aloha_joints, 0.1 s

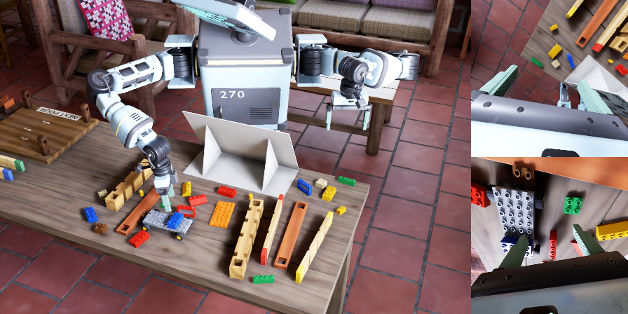R joints 120 53 -123 110 84 -54 -34, 467 -271 63, 10 12 -99, -100 -1 -10, 82. L joints 125 71 -81 123 105 -105 54, 380 337 313, 0 0 -100, 0 -100 0, 110. Torso joints 442. Base. Camera 1851 13 1244, -81 -3 -58, -2 100 -2
[2.186, 1.246, -1.411, 2.143, 1.840, -1.837, 0.940, 1.00, 2.100, 0.933, -2.153, 1.916, 1.465, -0.949, -0.594, 0.74, 0.442, 0.000, 0.000, 0.000]

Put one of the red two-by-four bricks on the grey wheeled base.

[2.188, 1.245, -1.409, 2.143, 1.841, -1.838, 0.941, 1.00, 2.085, 0.999, -2.141, 2.055, 1.364, -1.005, -0.657, 0.74, 0.441, 0.000, 0.000, 0.000]
